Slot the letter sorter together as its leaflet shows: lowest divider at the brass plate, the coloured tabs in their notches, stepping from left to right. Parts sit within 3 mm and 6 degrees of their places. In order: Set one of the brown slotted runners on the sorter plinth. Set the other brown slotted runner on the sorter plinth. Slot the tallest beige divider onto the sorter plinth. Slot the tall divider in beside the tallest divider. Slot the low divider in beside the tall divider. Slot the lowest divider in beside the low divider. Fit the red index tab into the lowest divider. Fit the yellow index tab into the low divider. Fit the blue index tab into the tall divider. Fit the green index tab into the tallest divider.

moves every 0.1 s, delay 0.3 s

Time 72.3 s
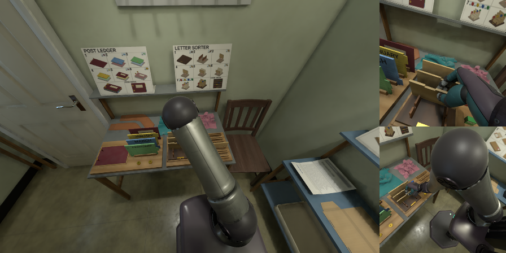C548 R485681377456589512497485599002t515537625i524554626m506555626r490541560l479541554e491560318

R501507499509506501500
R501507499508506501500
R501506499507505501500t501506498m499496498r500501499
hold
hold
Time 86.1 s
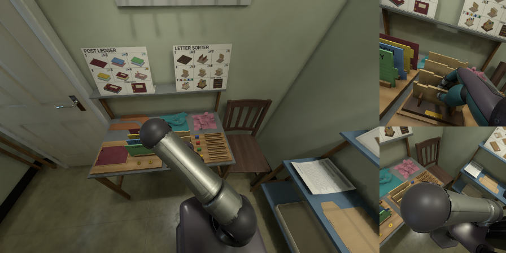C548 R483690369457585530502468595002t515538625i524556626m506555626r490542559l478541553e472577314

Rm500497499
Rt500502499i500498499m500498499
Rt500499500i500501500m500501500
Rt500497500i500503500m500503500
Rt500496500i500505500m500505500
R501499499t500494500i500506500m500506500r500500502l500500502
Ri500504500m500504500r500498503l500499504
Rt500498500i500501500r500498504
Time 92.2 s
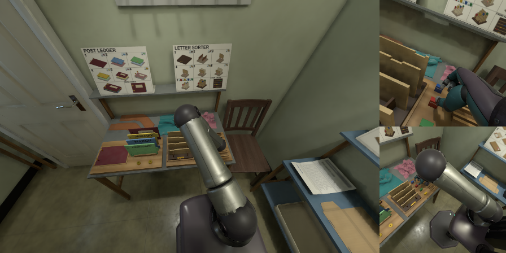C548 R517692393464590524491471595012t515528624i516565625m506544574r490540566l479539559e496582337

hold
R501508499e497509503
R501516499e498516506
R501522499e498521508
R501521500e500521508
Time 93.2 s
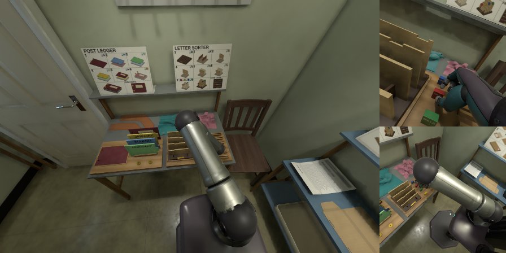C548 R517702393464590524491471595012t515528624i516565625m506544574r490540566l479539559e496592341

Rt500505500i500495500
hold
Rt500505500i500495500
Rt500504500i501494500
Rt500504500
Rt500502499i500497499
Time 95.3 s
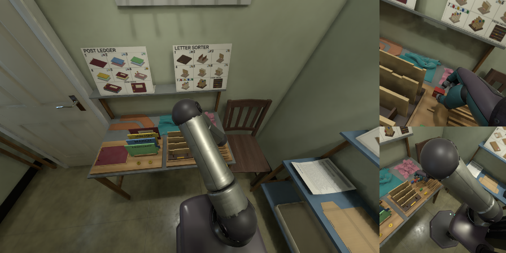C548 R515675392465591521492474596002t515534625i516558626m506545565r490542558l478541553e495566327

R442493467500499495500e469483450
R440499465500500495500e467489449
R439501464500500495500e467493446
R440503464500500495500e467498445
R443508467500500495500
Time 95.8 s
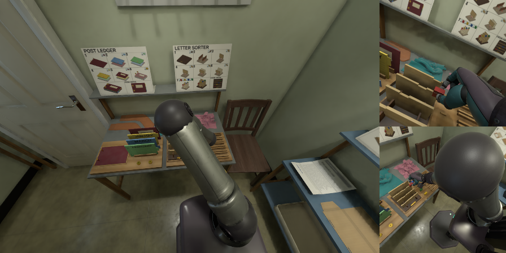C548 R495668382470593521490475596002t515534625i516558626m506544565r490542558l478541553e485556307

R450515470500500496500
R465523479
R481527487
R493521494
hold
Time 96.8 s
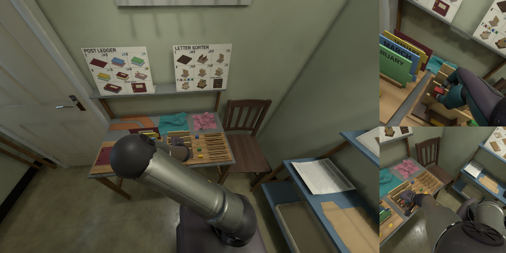C548 R470678368476595521488476596002t515534625i516558626m506544565r490542558l478541553e467563289

R501502499497501499500
R501502499497501500500
R501503499497501500500
R501505499
R501506499
R501506499
R501506499
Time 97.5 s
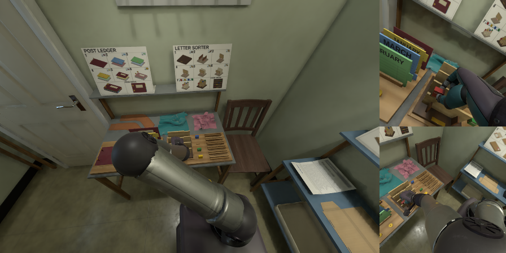C548 R470679368477596518489479597002t515534625i516558626m506544565r490542558l478541553e468563290

R501507500
R501507500e492510500
R500506500e492510499
R499504499e494507498
R498502499500500501500e498503500
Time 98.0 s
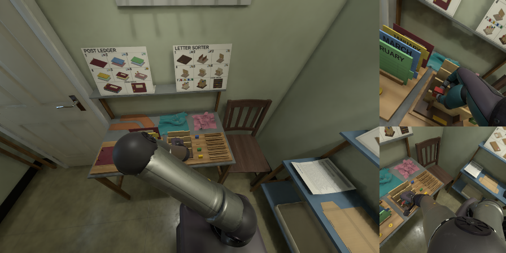C548 R470682368477596517489480597002t515534625i516558626m506544565r490542558l478541553e466566291

R499501499499500503500
R501501500498500505500
R503502501496500509500
R504503502496500511500
R504503502496500509500
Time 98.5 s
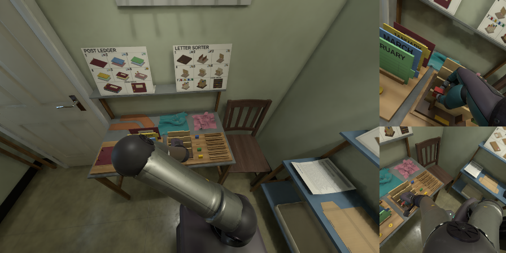C548 R470684368476596517489480597002t515534625i516558626m506544565r490542558l478541553e466567293

R503503500498500506500
R502502499
hold
hold
hold
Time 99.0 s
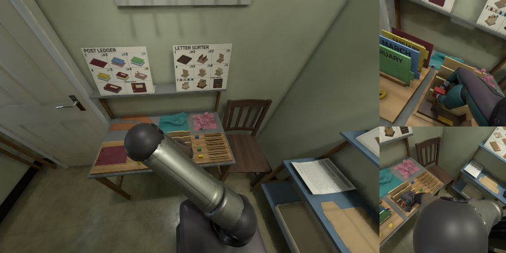C548 R470685369465593512491484598002t515534625i516558626m506544565r490542558l478541553e470567301

Rt501505499i501496499
Rt500501500i500499500
R501499500t500498500i500502500
Rt500496500i499504500
Rt500494500i499506500m500500501r500500501l500500501
Rm500500502r500499504l500499504
R501499499t500498500m500497505
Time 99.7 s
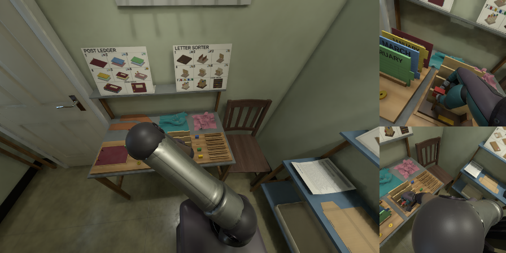C548 R470686369464593512492484598004t515533625i516560626m506544565r490542558l478541553e470567301

Rm500498505l500500503
Rm500499504r500500502l501500502
Rr500500502
Rm500500502r500500502l500500502
Rm500500502r500500502
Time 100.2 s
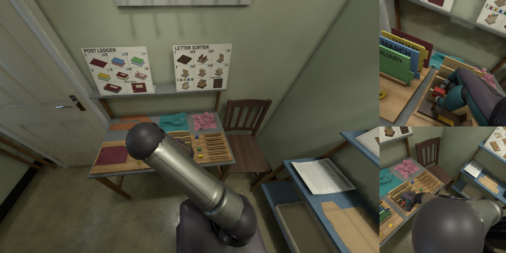C548 R470686369464593512492484598011t515528625i515565626m506542570r490541562l478540557e470567301

R501495499r500500502l500500501
R501487499m500501502
R502479499r500500501
R506474499l501499501
R515476498501500500500
R532487496502500500500e511492506
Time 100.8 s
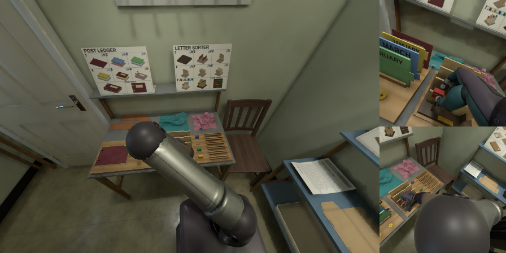C548 R470683369464593512492484598011t515528625i515565626m506543574r490541565l478540559e472564300

R548500494503500500500e506506520
R558508494504500501500e503518532
R562511493504500501500e505524540
R563511493504500501500e509528545
R563512493504499500500e513532549
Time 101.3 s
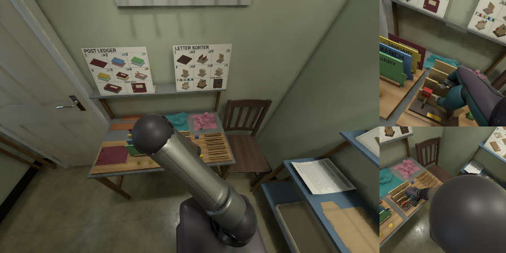C548 R483679368465592515492481598011t515528625i515565626m506543574r490541566l479539560e476561304

R563512493504499500500e518535551
R560514493504500500500e522540551
R553520493504500501500
R541526494
R526529497
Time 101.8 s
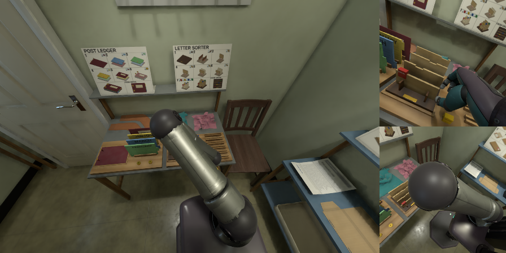C548 R509684365464591520491475596011t515528625i515565626m506543574r490541566l479539560e482574323

R514526498
R506517499
hold
hold
hold
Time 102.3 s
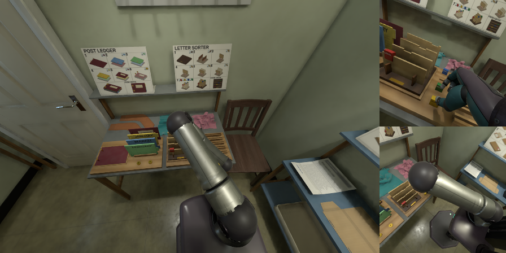C548 R519694364464590522491473596011t515528625i515565626m506543574r490541566l479539560e489589336

R500508499501500500500
R500515499e498519505
R500521499
R501521499
R501515499
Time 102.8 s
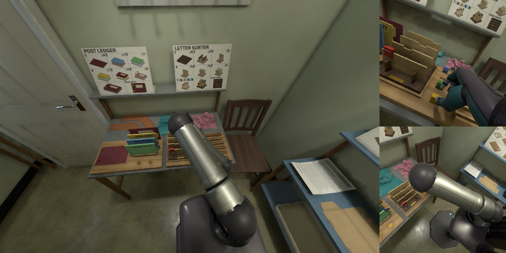C548 R519697364464590523491472596011t515528625i515565626m506543574r490541566l479539560e489592338

R501508499
hold
hold
hold
Rt500506500i501493500
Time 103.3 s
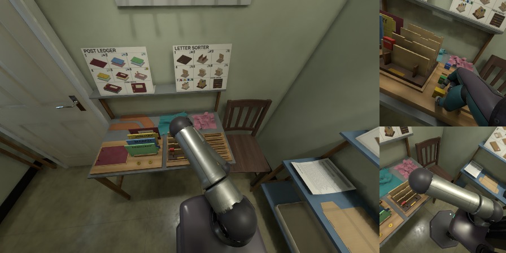C548 R519702364464590523491472596011t515528625i515565626m506543574r490541566l479539560e489598339

hold
Rt500506500i501492500
Rt500506500i501493500
Rt500504498i501495498
Rt500508497i501491496m500500498r500500498l500500498
R501499499m500500497r500500497l501500497
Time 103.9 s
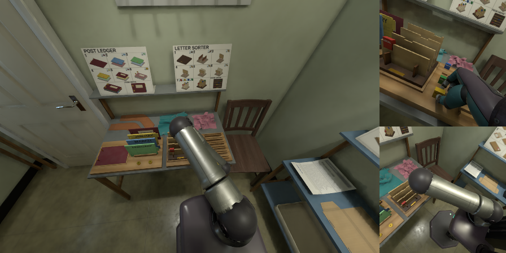C548 R519702364464590523491472596003t515533625i516559627m506543574r490541566l479539560e489598339

R501492500499500500500t500510497i501492497m500500497
R501483500498501500500i501492498m500500497r500500497l501500497
R501473500497501500500
R501467499t501509498m500500497r500500497l500500498e496464485
R500461500m500500497r500500497l500500498e494460480
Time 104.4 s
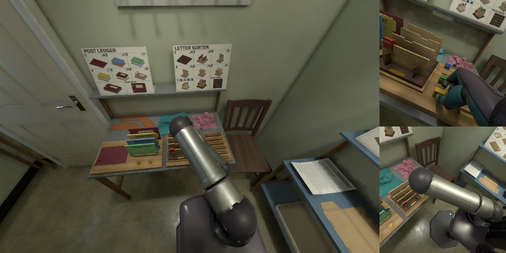C548 R519701364464591522491473596002t515533624i516557626m507543571r490540562l479539557e489596339

R496458501e494457475
R485459504500500498500m500500497r500501498l500501498e487452464
R471462508500500497500e482450453
R457469512500499496500e476455445
R447476516501499495500m500501499r500501499l500501499
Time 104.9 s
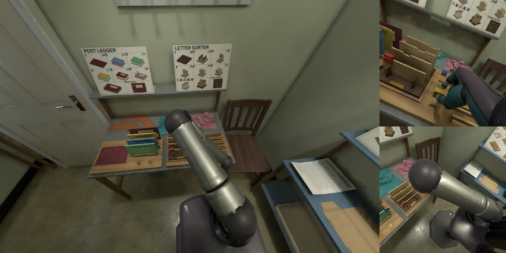C548 R518685364465591521492475596002t515534625i516557626m507544567r490540559l479539553e487579330

R442481518501499495500
R440482518501500494500
R440483518501500494500e484480449
R441484517501500495500e485487455
R451492514501500496500
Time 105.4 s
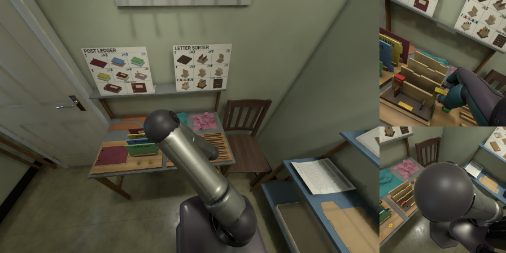C548 R497675372471593521489475596002t515534625i516557626m507545565r490542557l478541552e478563308

R464499510501500497500
R480503505
R491503502
hold
hold
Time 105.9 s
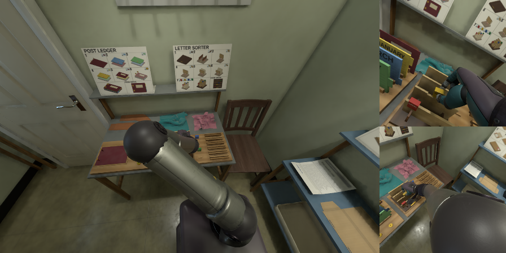C548 R479673378476595521487475596002t515534625i516557626m507545565r490542557l478541552e472561295

hold
hold
R501501500497501500500
R501502502494501499500
R500502503492501499500
R500502504492501499500
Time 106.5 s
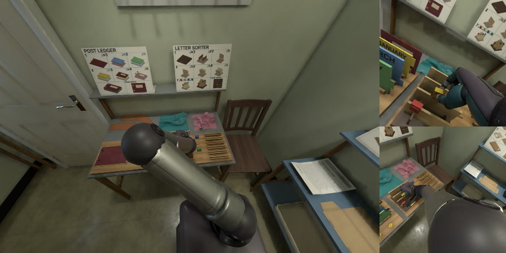C548 R478673378477595521487475596002t515534625i516557626m507545565r490542557l478541552e472561295

R501503502t502509498r500501500
R501504501
R501505499
R501506499
R502507499
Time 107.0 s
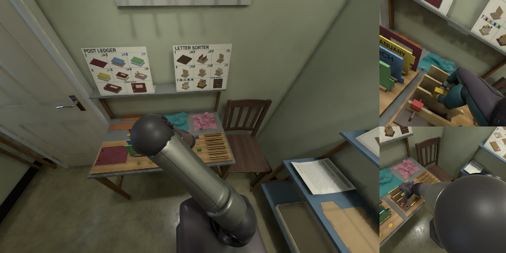C548 R478675379478597513488484598002t515534625i516557626m507545565r490542557l478541552e477558299

R502507499
R501507499
R500505499
R499503499
R499502499500500502500
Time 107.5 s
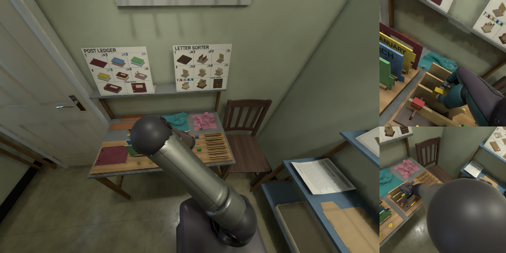C548 R478678379478597513489485598002t515534625i516557626m507545565r490543557l478541552e475561300

R500501498500500504500
R502502498500501508500
R503502498500500511500e505505515
R504503499500500511500
R504504500
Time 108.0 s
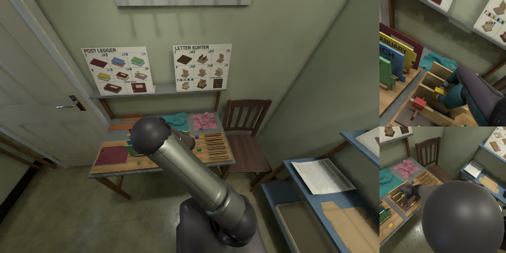C548 R477679379474596513489484598002t515534625i516557626m507545565r490543557l478541552e475562302

R503503499500500504500
hold
hold
hold
hold
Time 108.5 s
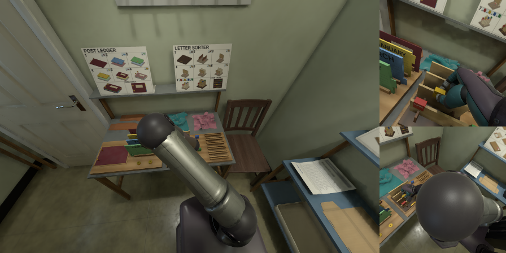C548 R478681378465593513491483598002t516534625i516557626m507545565r490543557l478541552e476564307

Rt501505499i501496499
Rt500501500i500499500
Rt500498500i500502500
Rt500496500i499504500
R501499500t500492499i499508499m500500502r500499502l500500501
Rt499495499m500498504r500498503l500499504
Rt500498499i500504499m500499503r500498504l500499503
Rt500501500m500500502r500498504l501498503
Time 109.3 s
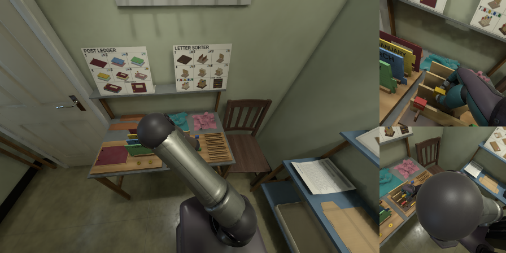C548 R478681378465593513491483598007t516531625i515561626m507545565r490543557l478541552e476564307

R501499499m500500502l501499503
Rr500500502l501499503
R501495499i500499500m500500502r500500502
R501486499m500500502r500500502l500500502
R501476499
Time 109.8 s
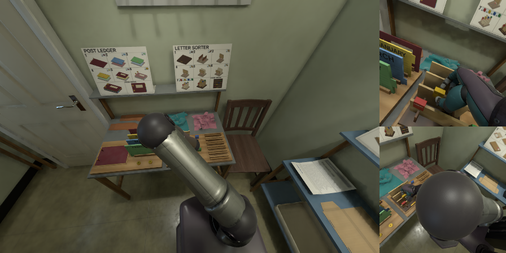C548 R478681378465593513491483598012t515528624i515566625m507543569r490539563l479539557e476564307

R502468499m499500502r500501501e518472484
R508468505m499500502r500501501e520475489
R522476516501500500500m500500502
R536485528503500500500m500501502
R546494536504500500500
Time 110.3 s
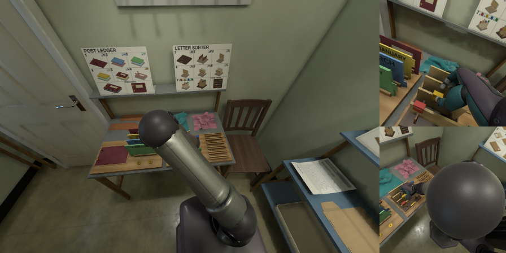C548 R478673378465593513491483598011t515528624i515565625m506543572r490540565l479539559e481556303

R550499539505500501500e518514538
R552501539505500501500e518518540
R551504538505500501500e518521540
R549508537504500500500e519524540
R544515533504500500500e517529539
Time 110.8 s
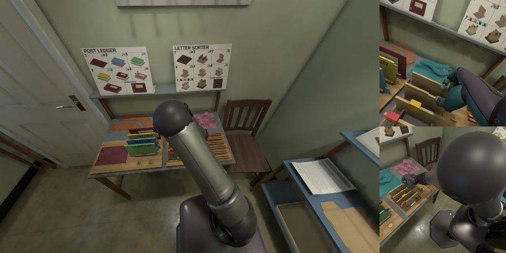C548 R493669391465592517491479597012t515528624i515565625m506544574r490540566l479539560e490558314

R537523528504500500500e514534538
R529531521e510537534
R520536514
R512537508
R506537504501500500500
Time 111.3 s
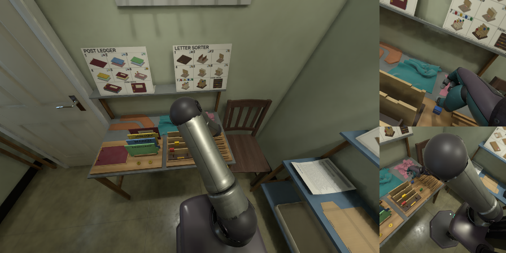C548 R511674405464591522491473596012t515528624i515565625m506544574r490540566l479539560e496570330

R503535501
R502531500
R501524499e499523510
R501514499e497515505
hold
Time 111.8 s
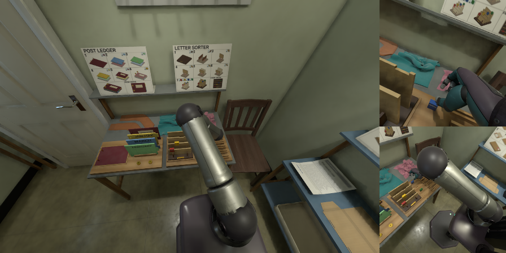C548 R515689408464591523491472596012t515528624i515565625m506544574r490540566l479539560e498583338

hold
hold
R501507499
R501515499501501501500
R501522499
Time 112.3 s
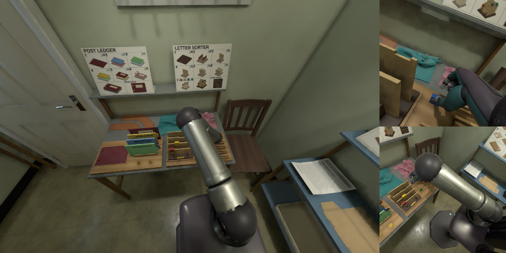C548 R515694408464591523491472596012t515528624i515565625m506544574r490540566l479539560e497586340

R501522499
R501516499
R501508499500500500500
hold
hold
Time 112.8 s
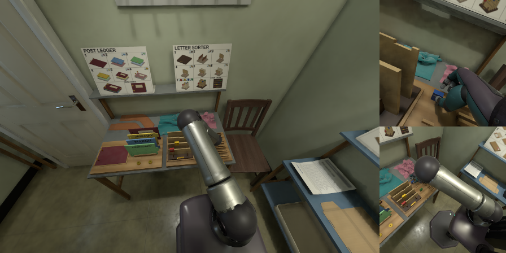C548 R515701408464590524492471595012t515528624i515565625m506544574r490540566l479539560e498592342

hold
Rt500505500i500497501
hold
Rt499505500i500496500
Rt499505500i500493500
Rt500505500
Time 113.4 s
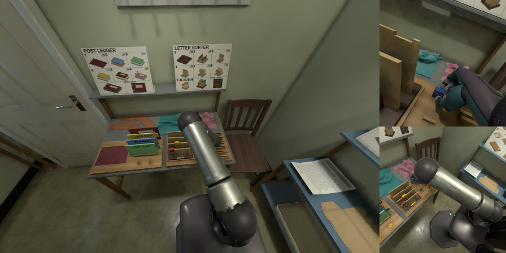C548 R515703408464590524492472595007t515531625i516563626m506544574r490540566l479539560e498593342

Rt500501500i500497500
Rt501505498i501495498m500500499r500500499l500500499
Rt501508497i502492497m500500497r500500497l501500497
R500495499499500500500i501493497
R500486500498500500500t501510498i501492498m500500497r500500497l501501497
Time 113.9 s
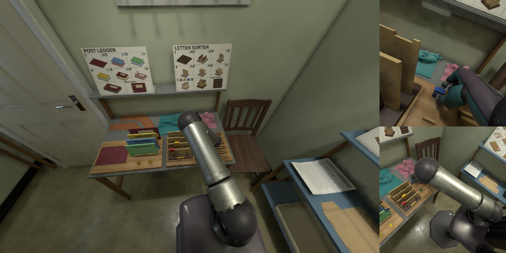C548 R515702408464590524492472595003t515533625i516559626m506544574r490540566l479539559e498593342

R500476500497501500500m500500497r500500497l500500497
R501466500t500509498m500500497e498471488
R501460499m500500497r499500497l500500498e498468486
R501456499e500465484
R501454499t501509497i501492497m500500497r500501498l500501499e501463482
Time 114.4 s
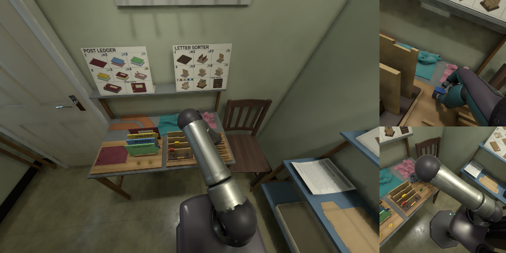C548 R515696408464591522492474596002t515535625i516559626m506544569r491540561l479539555e498587340

R500453499e503463480
R498452497500499499500e502462477
R495451495m500500498r499501499l500501499e500461472
R486453488500500498500e495460466
R475458481500500497500e489461459
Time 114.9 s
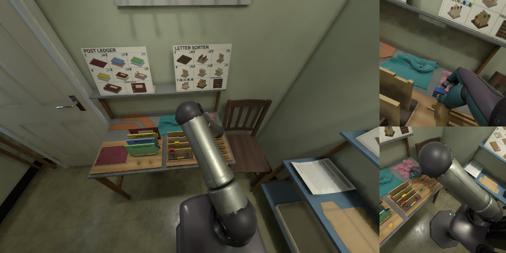C548 R515678408464591521492474596002t514534625i516558626m506544566r490541558l479540553e498572332

R463468472500500495500e482465454
R454480466500500494500e476473451
R448491461500500493500e470482450
R446499459500500493500e467489450
R453508464500500494500
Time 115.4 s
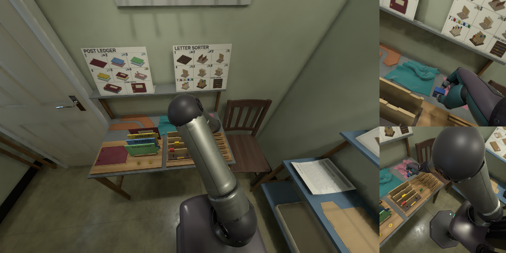C548 R504663401469593522491475596002t514535625i516558626m506544564r490542558l478541552e493557316

R467518474500500496500
R483521485500500497500
hold
R498506497t502509498
hold
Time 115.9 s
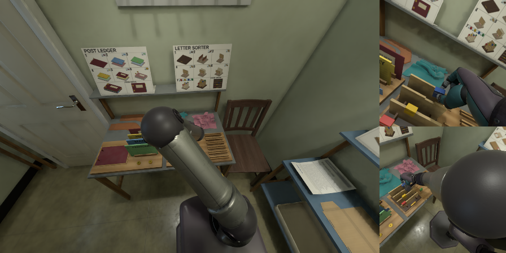C548 R487666389477595522489475596002t514534625i516558626m506544564r490542558l478541552e480557302

hold
hold
hold
R501500500499500501500
R501502500497501501500
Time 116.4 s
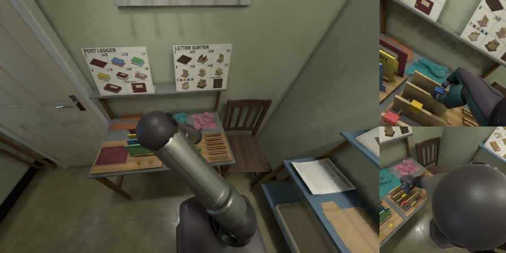C548 R486668388477595522489476596002t515534625i516558626m506544564r490542558l478541552e479558302

R501503501496501501500
R501503501496501501500
R501504500
R501505499
R501506499
R501507499
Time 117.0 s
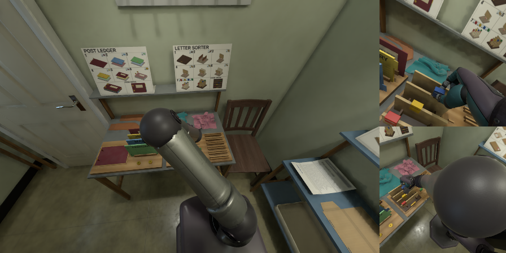C548 R486669388476596518490480597002t515534625i516558626m506544564r490542558l478541552e481557304

R501507499
R501507499
R501499499
hold
hold
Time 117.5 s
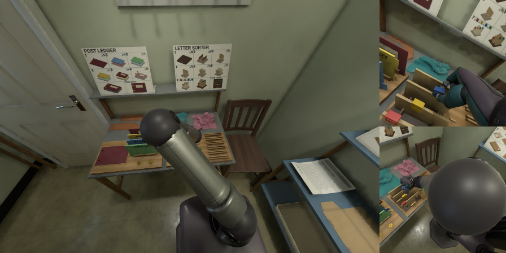C548 R486672388476595517490480597001t516535625i516559626m506544564r490542558l478541552e480559306

hold
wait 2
R502496499499500499500
R502493500497499497500
R503492501496498496500
R503492502496497496500
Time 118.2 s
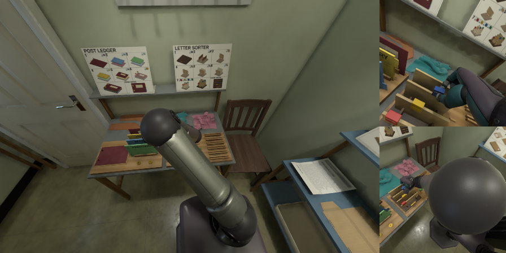C548 R486672388476596517490480597002t516535625i516559626m506544564r490542558l478541552e480558305

R503495501497498497500
hold
hold
hold
hold
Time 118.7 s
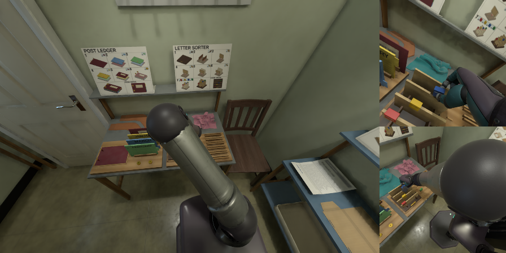C548 R487669388481597512487485598002t516535625i516559626m506544564r490542558l478541552e486554305

R501499499500500501500
R501500499499501504500
R502501498499502506500
R502502498498503507500
R502503498499503506500
R501504499499502504500
